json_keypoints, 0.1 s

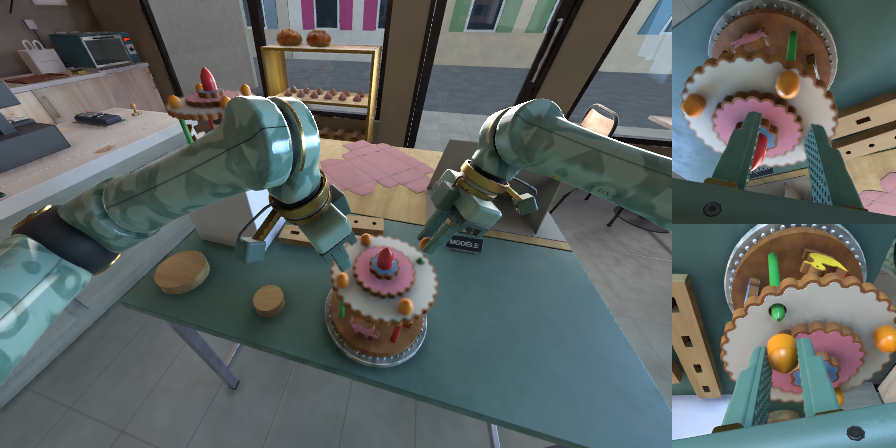R 482 -171 218, -2 35 -94, -100 -5 0, 21. L 424 -1 249, 18 -29 -94, 85 53 0, 35. Base. Head 0 41. Camera 169 0 536, 75 0 -66, 0 -100 0
{"right": {"points": [484.0, -213.4, 330.8, 502.2, -170.4, 218.4, 461.0, -172.2, 218.5]}, "left": {"points": [402.2, 34.3, 362.0, 447.3, 14.2, 249.2, 400.5, -15.4, 249.3]}, "base": [0.0, 0.0, 0.000], "head": [-0.002, 0.719]}

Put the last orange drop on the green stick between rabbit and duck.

{"right": {"points": [484.5, -213.5, 322.2, 501.8, -170.5, 209.8, 462.6, -172.3, 210.0]}, "left": {"points": [402.2, 34.3, 361.9, 447.4, 14.2, 249.1, 400.6, -15.4, 249.2]}, "base": [0.0, 0.1, 0.000]}
